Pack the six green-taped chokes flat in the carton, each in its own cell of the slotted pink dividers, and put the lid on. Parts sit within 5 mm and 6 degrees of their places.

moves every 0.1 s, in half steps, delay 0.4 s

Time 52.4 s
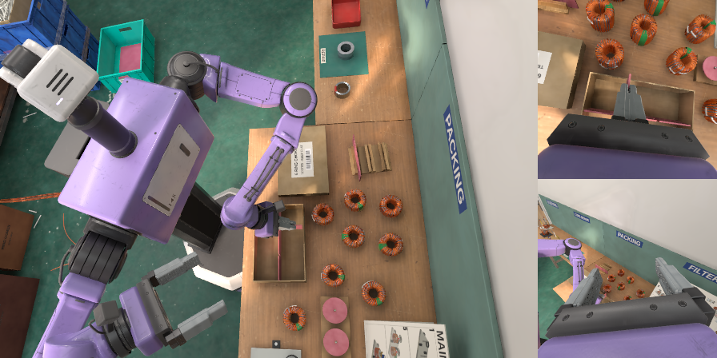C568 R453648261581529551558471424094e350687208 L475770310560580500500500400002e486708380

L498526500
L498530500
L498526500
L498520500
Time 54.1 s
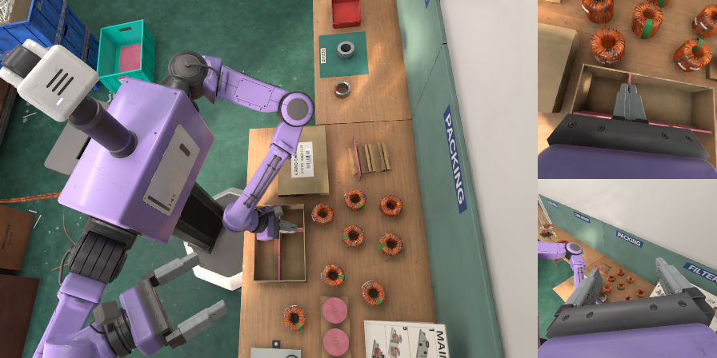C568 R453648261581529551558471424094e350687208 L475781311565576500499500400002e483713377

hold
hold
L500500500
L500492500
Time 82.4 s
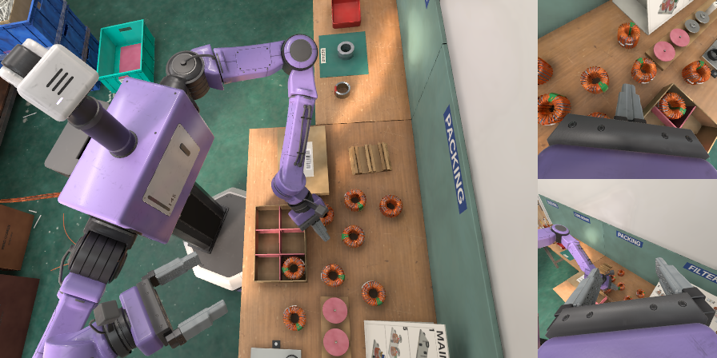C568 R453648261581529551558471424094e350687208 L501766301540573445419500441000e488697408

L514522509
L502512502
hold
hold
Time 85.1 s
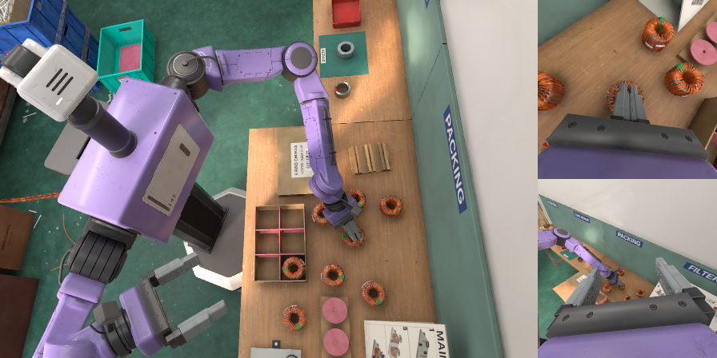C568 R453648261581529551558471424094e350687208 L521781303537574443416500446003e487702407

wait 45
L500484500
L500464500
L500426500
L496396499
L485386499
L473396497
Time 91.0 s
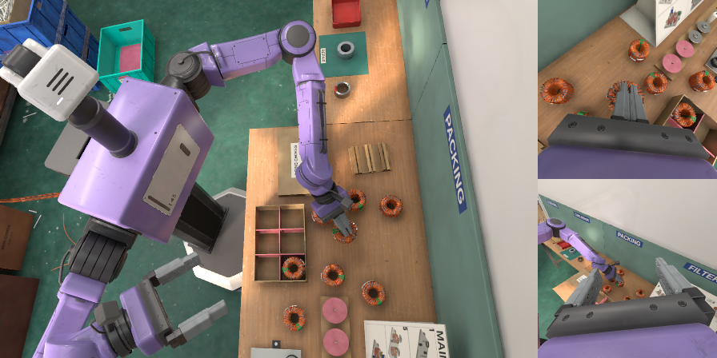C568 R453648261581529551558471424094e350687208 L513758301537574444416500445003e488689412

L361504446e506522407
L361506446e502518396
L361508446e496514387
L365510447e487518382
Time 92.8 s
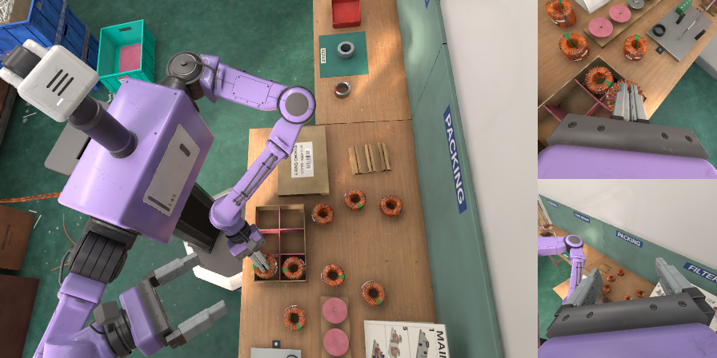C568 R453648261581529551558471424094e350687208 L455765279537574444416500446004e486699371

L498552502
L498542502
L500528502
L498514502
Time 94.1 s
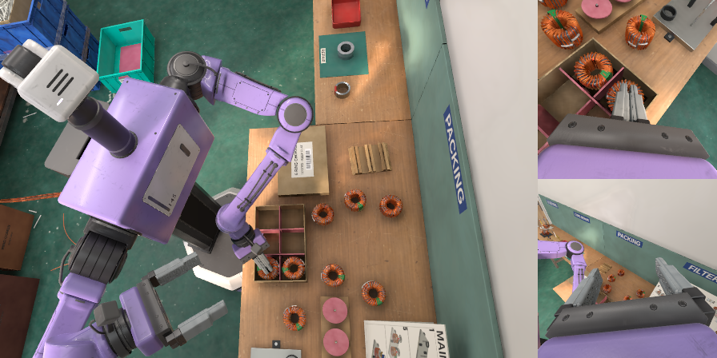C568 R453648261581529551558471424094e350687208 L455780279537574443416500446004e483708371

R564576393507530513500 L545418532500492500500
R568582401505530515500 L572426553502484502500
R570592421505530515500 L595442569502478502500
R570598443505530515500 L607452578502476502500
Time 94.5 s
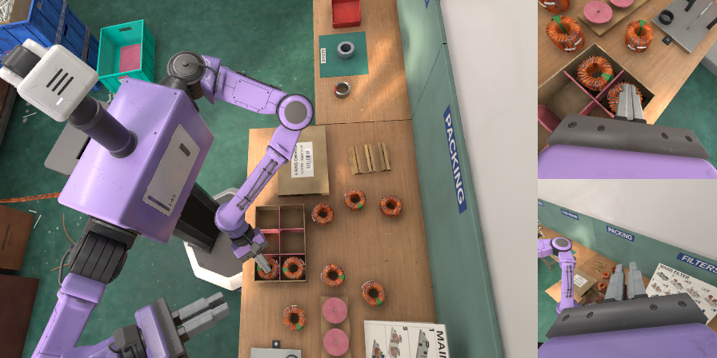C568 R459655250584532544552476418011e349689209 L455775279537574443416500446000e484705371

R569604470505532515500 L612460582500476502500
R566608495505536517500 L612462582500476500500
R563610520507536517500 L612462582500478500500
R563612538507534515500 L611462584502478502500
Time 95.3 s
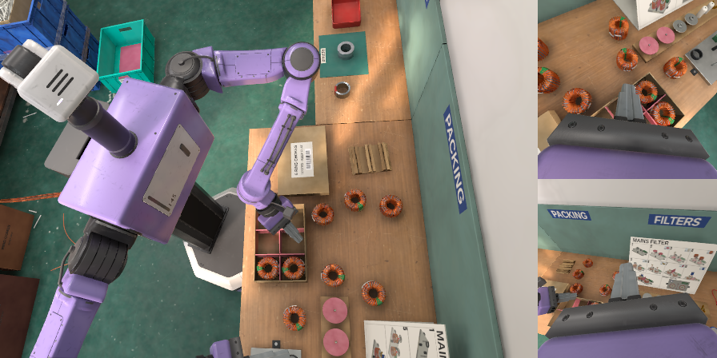C568 R481686231588545517524489404000e354685207 L482757299546575452428500430000e490690399

R562616557507530513500e635468504 L596484603502476502500
R560616557507530513500 L587494607502480500500
R560616557507530513500 L569502600500482500500
R560616557507530513500 L549508584500486500500
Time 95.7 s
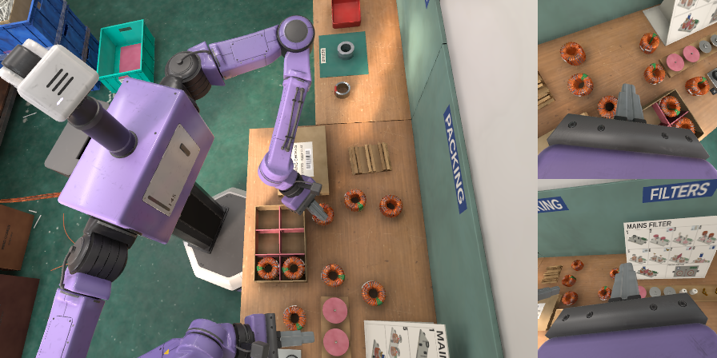C568 R491704238586552503507494400000e366678205 L501751313552576460439500421000e487686415

R560616557507530513500 L530506559500490500500
R560616557507530513500 L518506537502492500500
R558616556507530515500 L508504519
R558614556507530515500 L504502507
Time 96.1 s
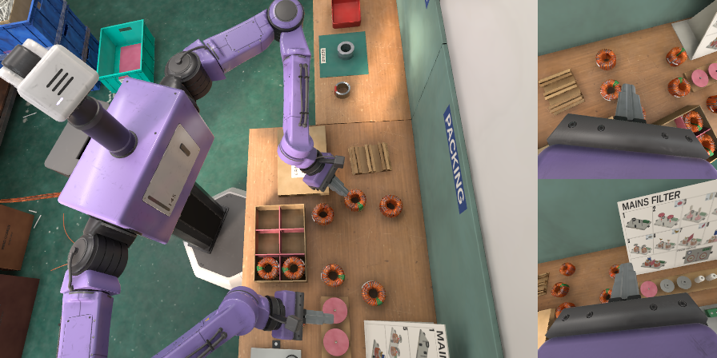C568 R500721245581558492493497400000e388674206 L514749328555576466448500415000e480684429

R553606553507530515500
R546594548507530513500
R534576538504524511500
R526562529504518507500
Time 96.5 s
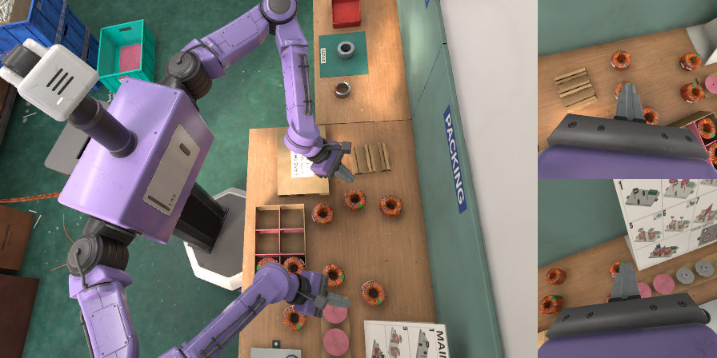C568 R511743255573565480474499403000e412676215 L519750338557576470453500412000e477685435

R521556524
R518558521
R513550514
R508538509
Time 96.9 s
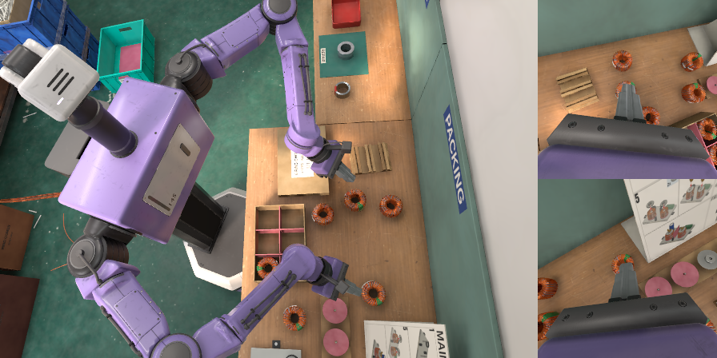C568 R519759263564572471459500409000e428684227 L519750339557577471454501411000e477685435

R503520504500500500500
hold
hold
hold
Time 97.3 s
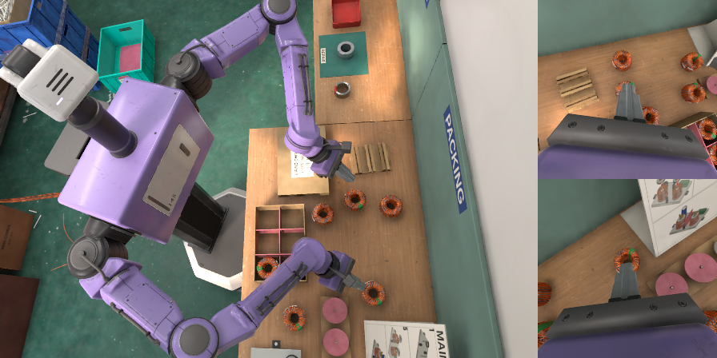C568 R522767266561573469455500411000e433690233 L519750338557576471454501411000e477685435

hold
R509504494
R522508489
R539516480
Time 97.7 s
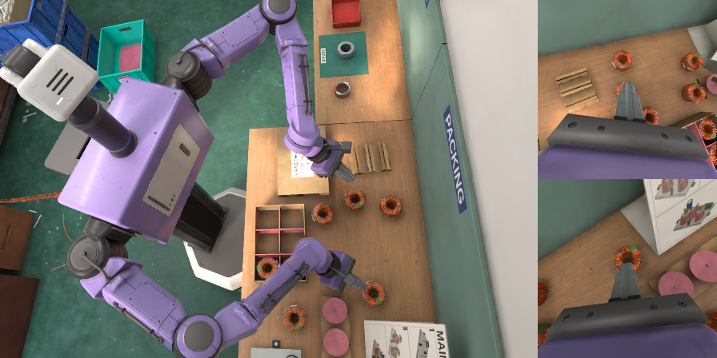C568 R523771266561573469455500411000e434691234 L519750338557576471454501411000e477685435

R552520475502500500500
R550524476
R541526480
R526528487
R513530493
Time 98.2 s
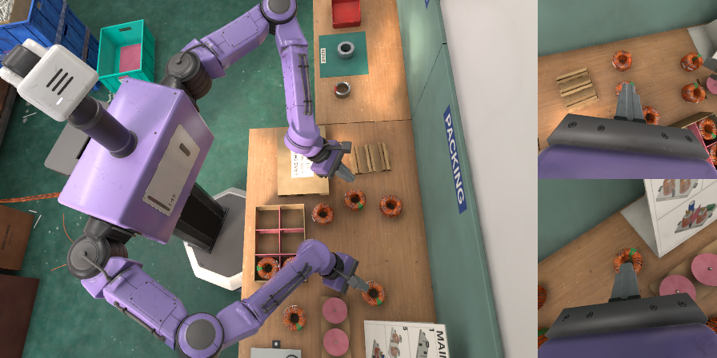C568 R524772265561573469455500411000e434693235 L519750339557576471454501411000e477685435

R505528497
R502524500
hold
R500508500500500500510
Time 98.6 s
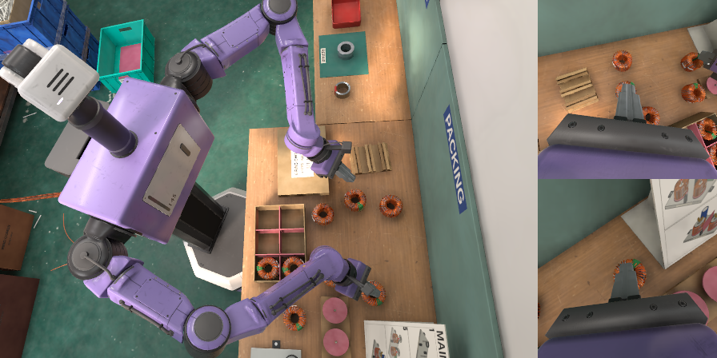C568 R533776261561573469455500411000e436697239 L519750338557576471454501411000e477685435

R500502500500500500509
hold
hold
hold
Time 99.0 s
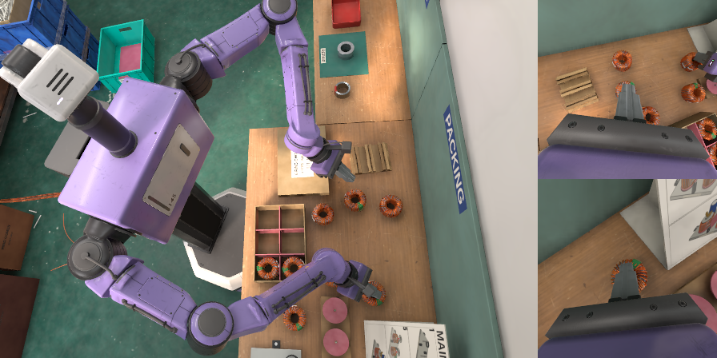C568 R534781261561573469455500411000e437700241 L519750338557576471454501411000e477685435

hold
R498486500
R498466500
R500428500
R498396500
R488386502
R476396505
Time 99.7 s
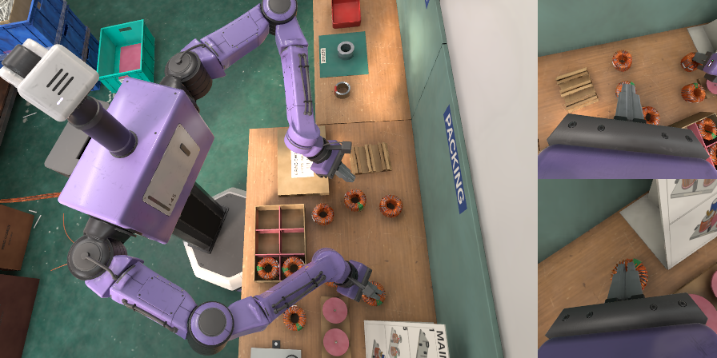C568 R533780261561573469455500411004e437700241 L519750338557577471454500411000e477685435

R467424507
R457452511
R438474525
R417486543
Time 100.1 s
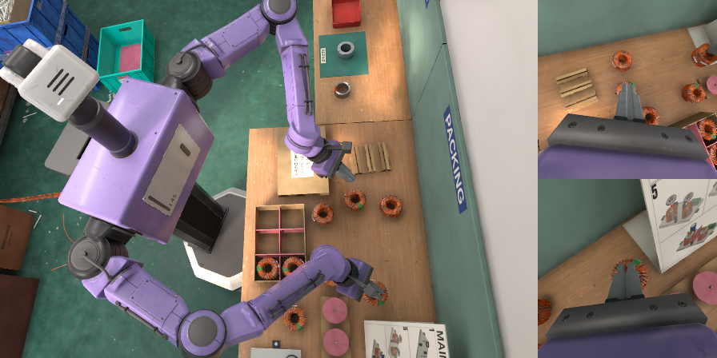C568 R533766261561573469455500411004e435692237 L519750338557576471454500411000e477685435

R398492563
R387498578
R383500587
R381504589
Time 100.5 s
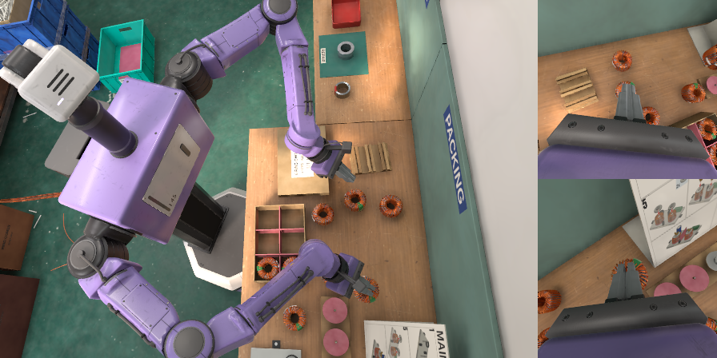C568 R525758263561573470455500411004e432684232 L519750338557577471454500411000e477685435

R382504591
R382506591
R382508591
R385510588
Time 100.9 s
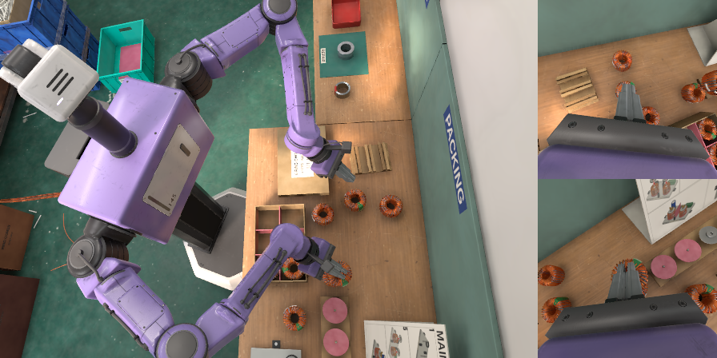C568 R507758275561573469455500411004e431681230 L519750338557577471454500411000e477685435

R401520577
R422528560498500500500
R451532538
R475526519
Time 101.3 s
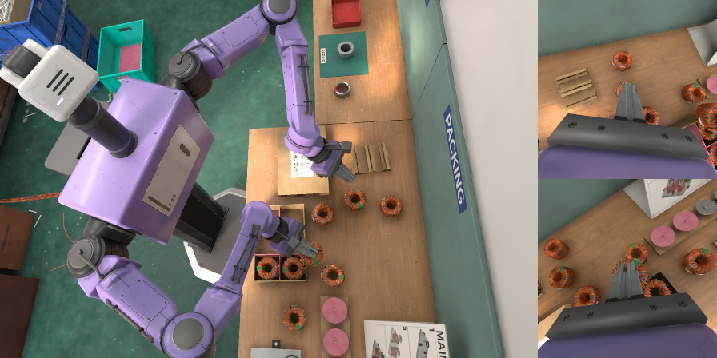C568 R490759288561573469455500411004e434678235 L519750338557577471454501411000e477685435

R489518506
hold
hold
hold
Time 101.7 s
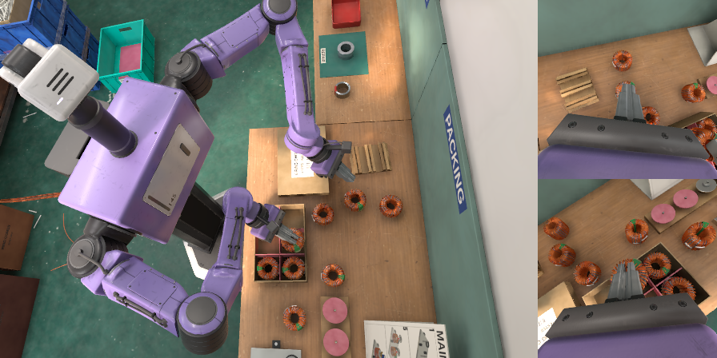C568 R476764299561573469455500411004e440680244 L519750339557576471454500411000e477685435

hold
R498508500
R498520500
R498538500
R498550500
R498556500
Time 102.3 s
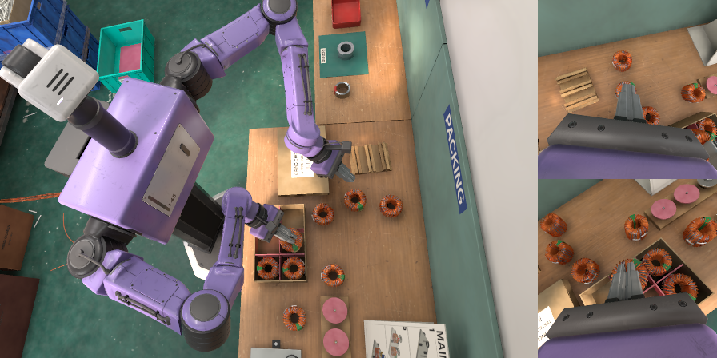C568 R475766300561573469455500411004e440681245 L519750338557576471454500411000e477685435

R498554500
R498542500
R496530501
hold
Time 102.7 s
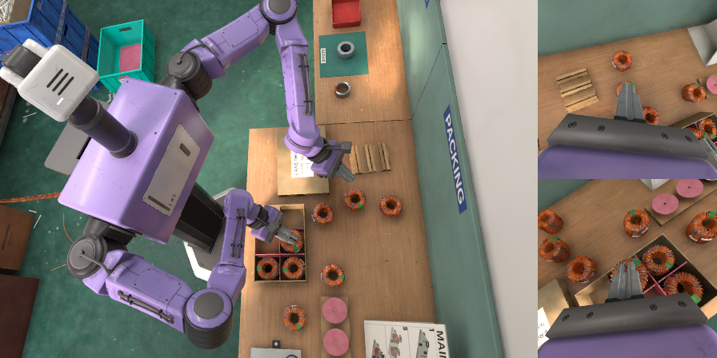C568 R475771299561573469455500411004e441685246 L519750338557577471454501411000e477685435

hold
hold
R500500500500500500495 L505500515500496500500
R500496500 L513500534500492500500
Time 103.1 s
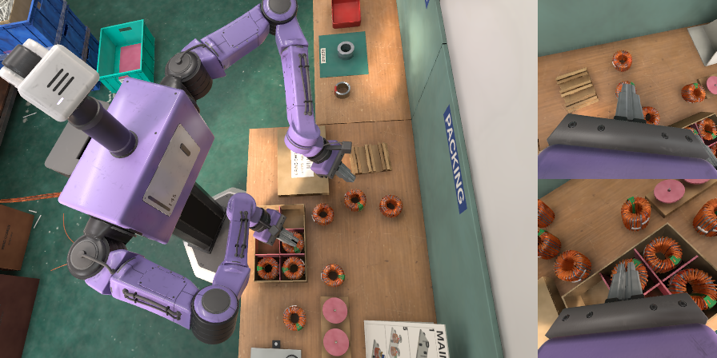C568 R475779299561573469455500411004e442690248 L519750338557577471454501411000e477685435

R500486500 L528500570500482500500
R500470502 L538500598500474500500
R507446505 L542500606500472500500
R514430509500498500500 L538500596500474500500
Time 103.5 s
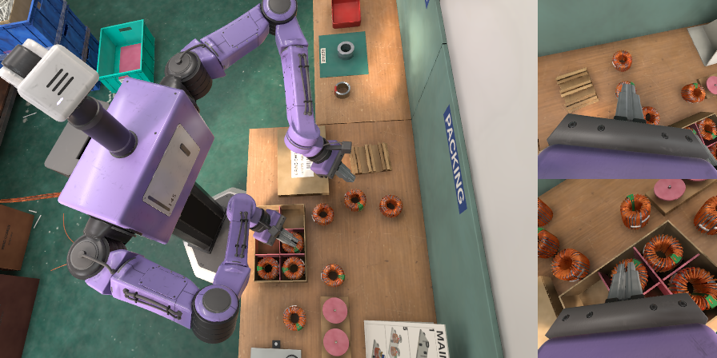C568 R475780299561573469455500411003e442691248 L519750339557577471454501411000e476685435

R525436515500494500500 L526500570500480500500
R531454520500486500500 L518500547
R537474523500474500500 L509500525500494500500
R542484526500462500500
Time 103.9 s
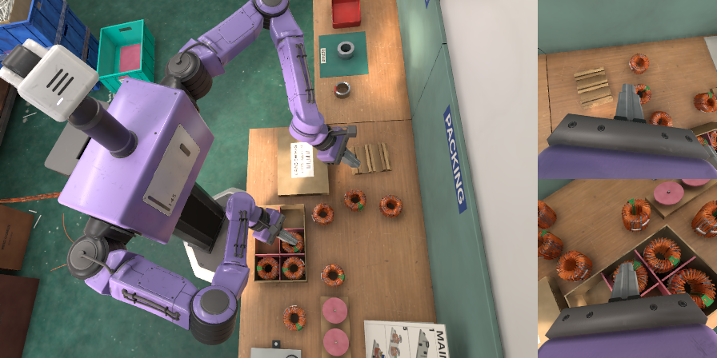C568 R475777300561573469455500411000e441688247 L524750350560577476463500407000e470685442

R549492533500456500500 L502500502500498500500
R556496538500452500500
R562498543502452500500
R564498546502450500500
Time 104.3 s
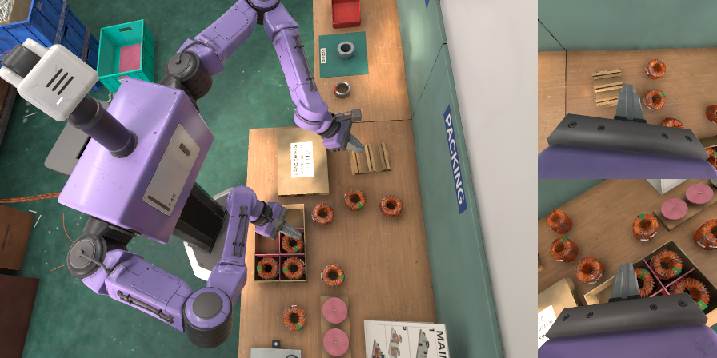C568 R479767302562573472459500409000e441683246 L528750361562577483473500404000e466685447

R565498548502450500500
R565500548500450500500
R564500546500450502500
R564500546500450502500
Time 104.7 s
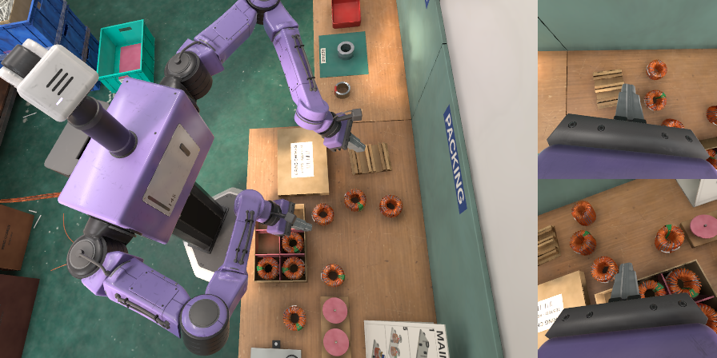C568 R489766309567573489485499401000e439684243 L529750362562577483474500403000e466685447

R560500545502450502500
R553500542502450500500
R544500534502454500500
R532502528502458500500
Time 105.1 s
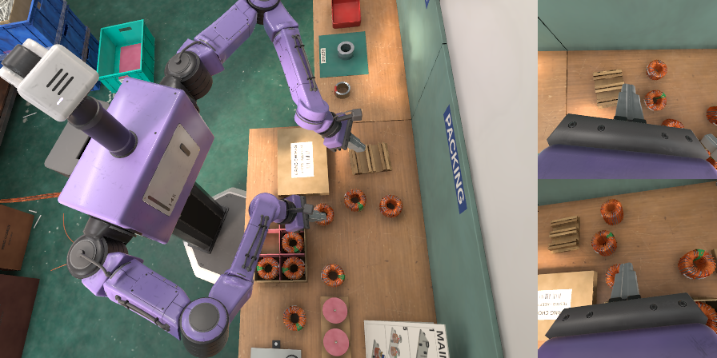C568 R499766316567574508513499401000e439685242 L529750362562577483474500403000e466685447

R523502522502466500500
R520504516500474500500
R526512517
R530520518
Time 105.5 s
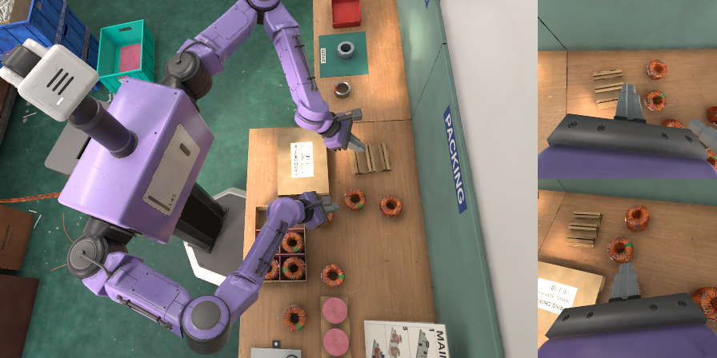C568 R508766323562574526540500408000e439686243 L529750362562577483474500403000e466685447

R526524517
R516522511
R507516503
hold
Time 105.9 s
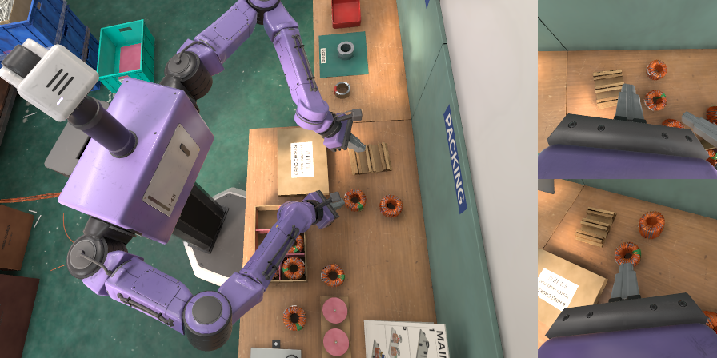C568 R512767326557574536554500416000e441685245 L529750362562577483474500403000e466685447

hold
hold
hold
R507504507
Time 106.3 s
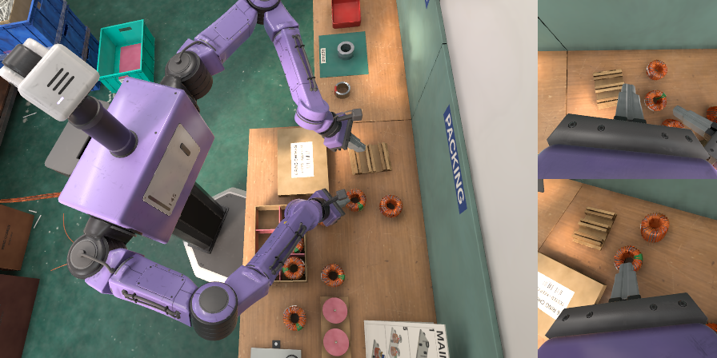C568 R516771329556574537555500416000e442688249 L529750362562577483474500403000e466685447

R519508513
R535516524
R549524531
R547528531
R538528525502500500500
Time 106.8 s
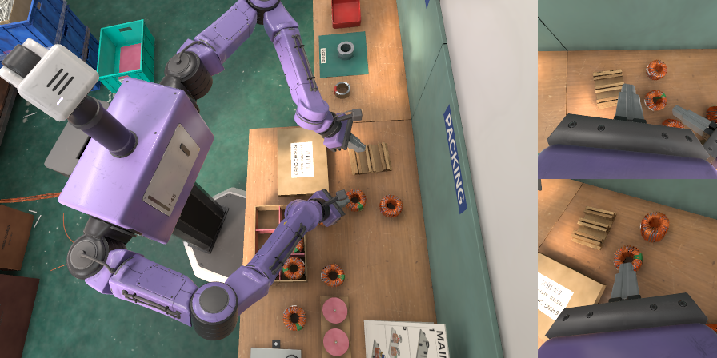C568 R516771329556574537555500416000e442688250 L529750362562577483474500403000e466685447

R524528516
R514530507
R507528503
R502522500
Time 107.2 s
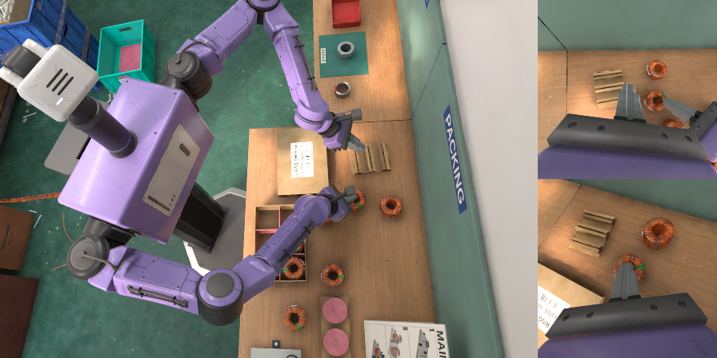C568 R523774333556574537555500416000e445691258 L529750362562577483474500403000e466685447

R500514500
R500508500500500500510
R500502500500500500509
hold
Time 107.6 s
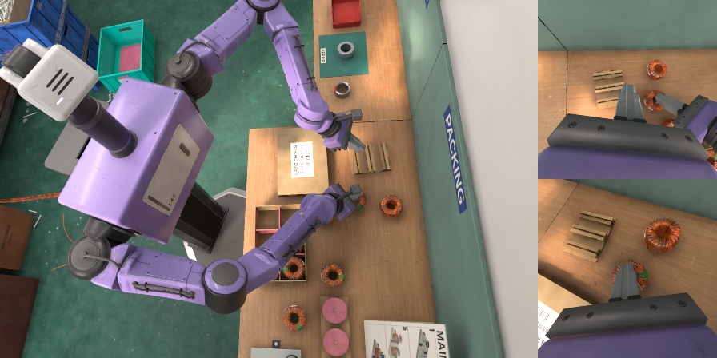C568 R526779335556574537555501416000e445696262 L529750362562577483474500403000e466685447

hold
L500500500
hold
hold
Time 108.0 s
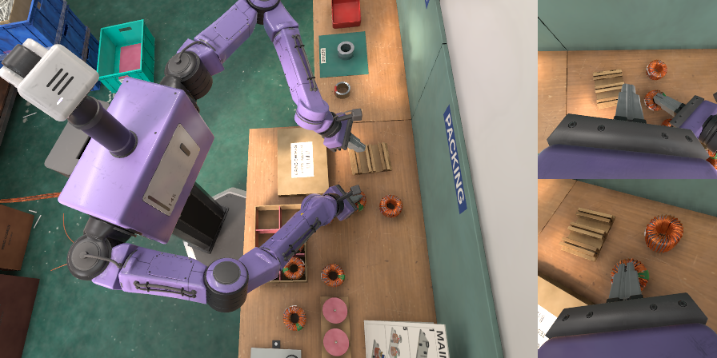C568 R526781335556574537555501416002e445697263 L529750362562576483474500403000e466685447

hold
hold
hold
hold
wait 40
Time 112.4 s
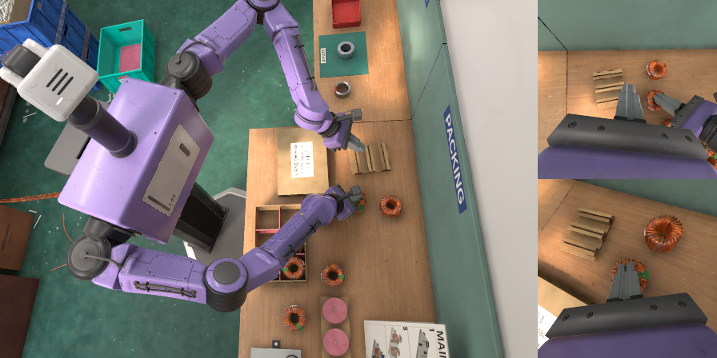C568 R526781335556574537555501416002e445697263 L528750362562577483474500403000e466685447

hold
R500486500
R500466500
R500430500
R496402499
R479394496500496500500
R455406489500494500500
R419434482500484500500
R389460473500478500500
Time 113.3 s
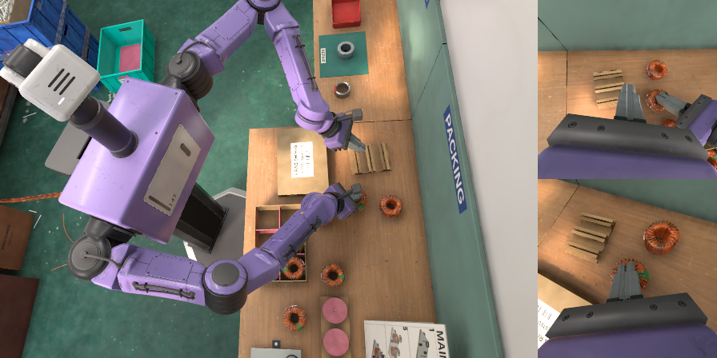C568 R526775335556574537555501416002e446694261 L529750362562577483474500403000e466685447

R367480467502472500500
R358490465502470500500
R354496466502470500500
R357498467500472500500
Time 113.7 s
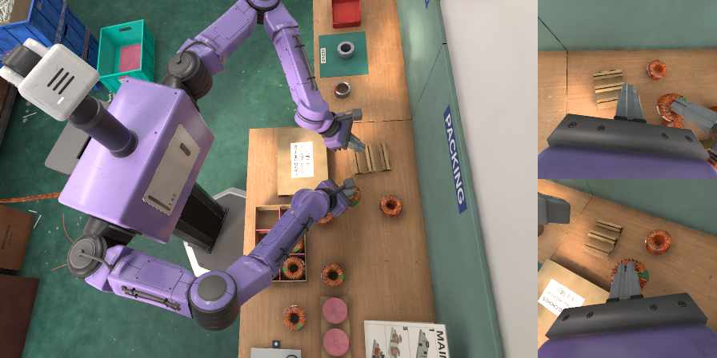C568 R520762334555574539557500418002e444682254 L529750362562577483474500403000e466685447

R372502471500472500500
R393504476500474500500
R414514480500480500500
R432524485
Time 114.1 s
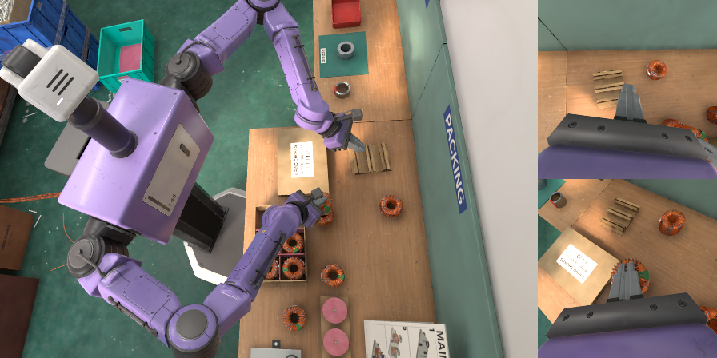C568 R496760327547574548571501429002e436678239 L529750362562577483474500403000e466685447

R455528489
R475526495
hold
R496508501
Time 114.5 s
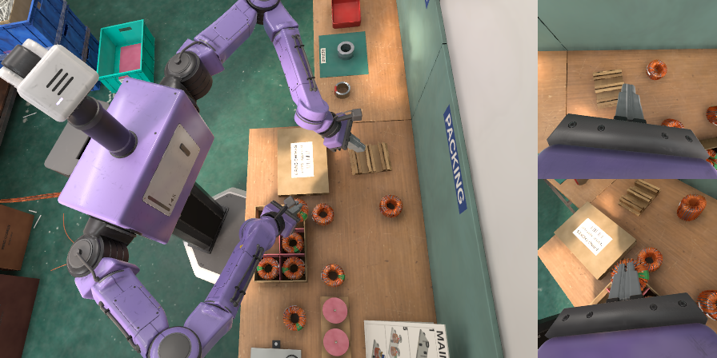C568 R480761324541574553579500439002e429676229 L529750362562577483474500403000e466685447

hold
hold
hold
R500508498
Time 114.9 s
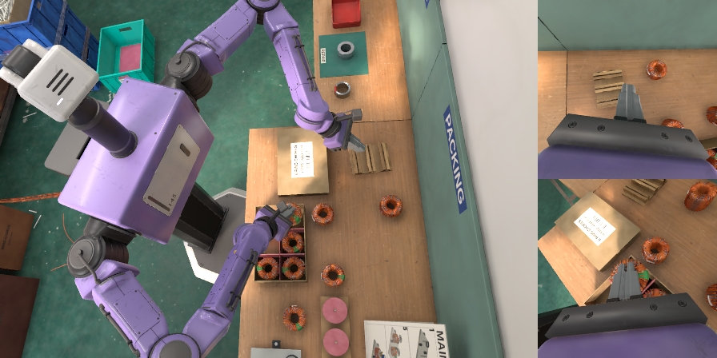C568 R474765322540574554580501440002e426681225 L529750362562577483474500403000e466685447

R500520498
R500538498
R500548500
R500554500
R500552500
